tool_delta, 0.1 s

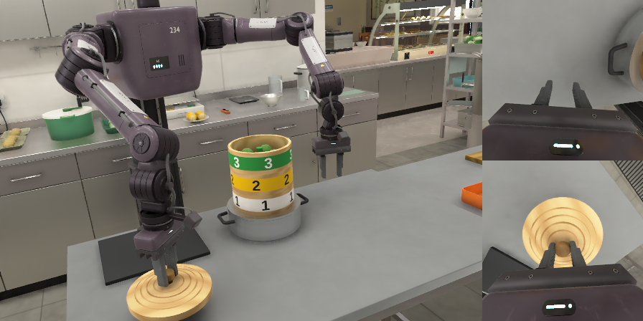R -196 486 704, 0 100 0, -38 0 -92, 28. L 251 480 1186, 0 100 0, -99 0 -11, 40. Base. Camera 584, -3 33 94, 100 8 0

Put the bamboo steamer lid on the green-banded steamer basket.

R499495449500500500472 L500500500 B500500500
